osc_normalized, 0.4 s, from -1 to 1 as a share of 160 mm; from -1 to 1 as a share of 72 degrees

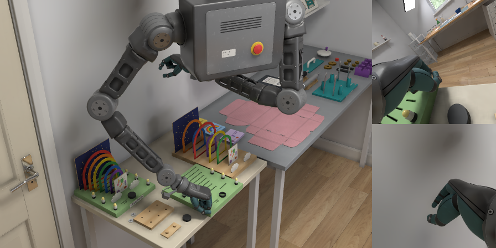R 377 132 402, 51 60 -61, 62 24 75, 11, tips 15 29 124, 15 65 126, 6 44 74, -10 40 66. L -124 141 17, -11 -25 -96, 46 84 -27, 0, tips 35 -65 102, 21 -42 64, 5 -40 64, -10 -38 59. Base. Camera -1454 685 1244, 82 -29 -50, -35 -94 -3

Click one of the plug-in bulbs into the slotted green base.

[0.000, 0.000, 0.000, 0.000, 0.000, 0.000, 0.77, 0.000, 0.000, 0.000, 0.000, 0.000, 0.000, 0.000, 0.000, 0.000, 0.000, 0.000, 0.000, -0.011, -0.013, 0.139, 0.000, 0.000, 0.000, 1.00, 0.000, 0.000, 0.000, 0.000, 0.000, 0.000, 0.000, 0.000, 0.000, 0.000, 0.000, 0.000, 0.000, 0.000, 0.000]
